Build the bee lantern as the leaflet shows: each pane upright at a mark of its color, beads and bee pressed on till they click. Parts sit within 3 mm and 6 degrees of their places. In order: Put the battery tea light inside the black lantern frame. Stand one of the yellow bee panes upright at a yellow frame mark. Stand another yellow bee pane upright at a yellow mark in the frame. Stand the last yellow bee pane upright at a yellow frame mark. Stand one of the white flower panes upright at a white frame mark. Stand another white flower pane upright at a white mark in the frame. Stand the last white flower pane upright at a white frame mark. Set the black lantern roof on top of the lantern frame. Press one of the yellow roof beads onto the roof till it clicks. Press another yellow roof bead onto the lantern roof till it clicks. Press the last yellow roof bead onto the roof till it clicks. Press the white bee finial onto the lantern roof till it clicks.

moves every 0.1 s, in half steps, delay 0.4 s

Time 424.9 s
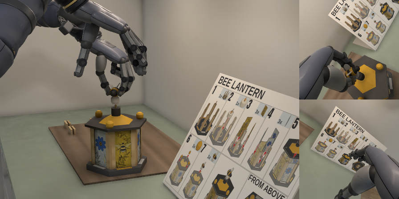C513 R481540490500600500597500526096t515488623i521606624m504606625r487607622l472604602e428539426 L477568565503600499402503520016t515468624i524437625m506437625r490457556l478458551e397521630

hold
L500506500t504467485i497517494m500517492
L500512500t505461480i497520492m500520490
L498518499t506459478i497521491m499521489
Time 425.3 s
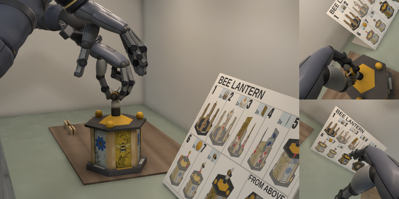C513 R481540490500600500597500526096t515488623i521606624m504606625r487607622l472604602e428539426 L477569565503600499402503520016t515468624i524437625m506437625r490457556l478458551e397522630

L498524499
L498530499i496520492
L498534499
Lm496520491
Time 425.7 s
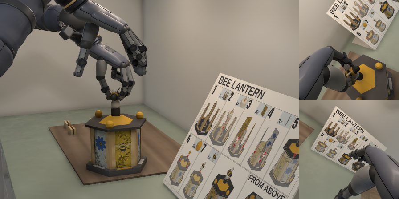C513 R480540490500600500597500526096t515488623i521606624m504606625r487607622l472604602e428539426 L477570565504600499402504519015t515467624i525438625m510437624r490457556l478458551e397522630

hold
hold
L499526497e501498498
L499518497t504468485i496516494m495517493e501496498
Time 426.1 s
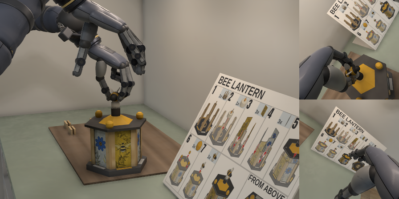C513 R480540490500600500597500526096t515488623i521606624m504606625r487607622l472604602e428539426 L477570565505600498402505519015t516467623i525438625m510437624r490457556l478458551e397523630

L499510497t501488496i499505498m498506498
L499502497t500501500i500499500m501500500
L500500500t501502500i501498500m503498500
L498500499500500500500t500503500i500497500m502497500
L498498499t500503500i500496500m501496500
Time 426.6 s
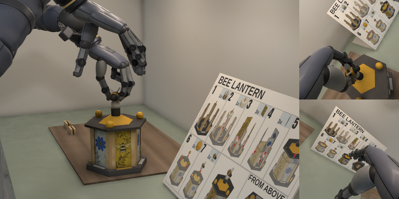C513 R480540490500600500597500526096t515488623i521606624m504606625r487607622l472604602e428540426 L477570565504600499402504519016t515467624i525437625m508437625r490457556l478458551e397522630

L498496499t500514500i499488500m500488499r500502504l500502504
L500496500t500512501i499490501m498488500r500501504l500501503
L500494500m496493500r500502507l501502506
L500488500i499498500m496499501l500500503
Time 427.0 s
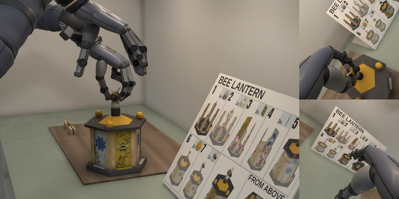C513 R481540490500600500597500526096t515488623i521606624m504606625r487607622l472604602e428539426 L477570565503600499402503519023t515471624i525434625m511433625r490457556l478458551e397522630

L500476500t500503500i499497500m497499501r500501505l500500503
L500458500t500511500i499489500m499490501r500500502l500500502
L498440499t500513500i500487500m499488500r500500502
L488426497t500510500
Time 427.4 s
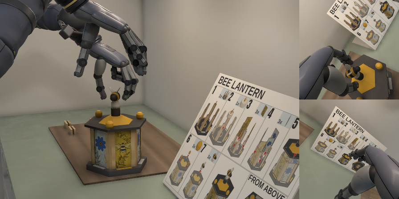C513 R481540490500600500597500526096t515488623i521606624m504606625r487607622l472604602e428539426 L477568565503600499402503519045t515483625i524424626m508423625r490460563l478460556e397521630

L472422494r500500501l501500501e489456502
L448440486i500499500e480460512
L426462480l501501501e475470520
L424480481
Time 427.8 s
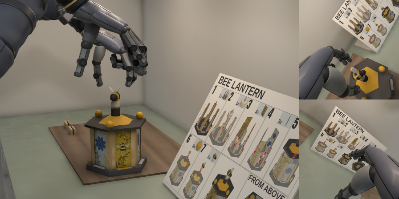C513 R481540490500600500597500526096t515488623i521606624m504606625r487607622l472604602e428539426 L476556565503600499402503519068t515494625i524412625m506412625r490460565l478460558e396516630

L433490485
L453496488
L471498491
L486498497
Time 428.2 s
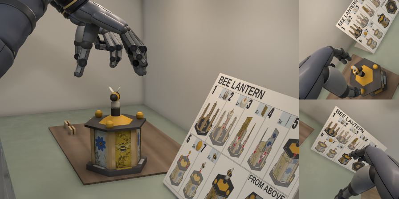C513 R481540490500600500597500526096t515488623i521606624m504606625r487607622l472604602e428539426 L463547561504600499402504519070t515496625i524411625m506411625r490460566l479461559e391509633

hold
L500500500
hold
hold
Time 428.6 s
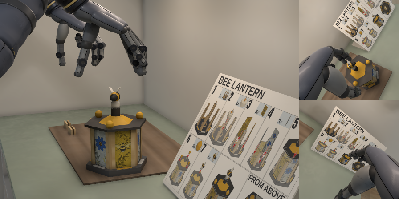C513 R481540490500600500597500526096t515488623i521606624m504606625r487607622l472604602e428539426 L455546559503600499402503519070t515496625i524411625m506411625r490460566l479461559e389508635

hold
hold
hold
hold
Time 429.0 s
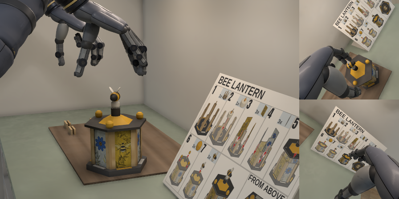C513 R481540490500600500597500526096t515488623i521606624m504606625r487607622l472604602e428539426 L455546559503600499402503519070t515496625i524411625m506411625r490460566l479461559e389508635

hold
hold
hold
hold
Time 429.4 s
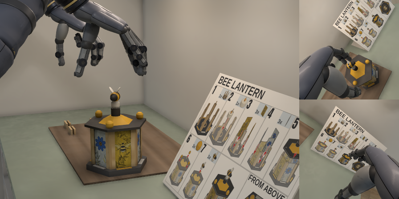C513 R481540490500600500597500526096t515488623i521606624m504606625r487607622l472604602e428539426 L455546559503600499402503519070t515496625i524411625m506411625r490460566l479461559e389508635

done
